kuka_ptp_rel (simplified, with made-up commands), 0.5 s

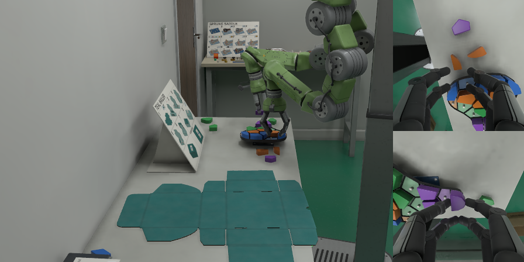R joints -1 -32 87 40 125 136 -156, 401 -208 101, -22 -6 -97, 26 -97 0, 22, tips 18 -19 146, 18 19 146, -18 6 142, -18 -6 142. L joints -35 -32 39 104 122 148 -21, 286 42 88, -5 -1 -100, 100 6 -5, 31, tips 19 24 147, 18 -23 147, -18 -23 147, -18 24 147. Torso joints 762. Base. Camera -133 1894 769, 36 -87 -34, -93 -37 -3

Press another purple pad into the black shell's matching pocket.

R: PTP_REL {A1 0.12, A2 -3.27, A3 0.75, A4 2.15, A5 0.35, A6 -0.74, A7 -0.43}
R: GRIP(7.9)
L: PTP_REL {A1 0.06, A2 -6.41, A3 9.94, A4 -6.38, A5 5.03, A6 -6.42, A7 -50.23}
L: GRIP(31.2)
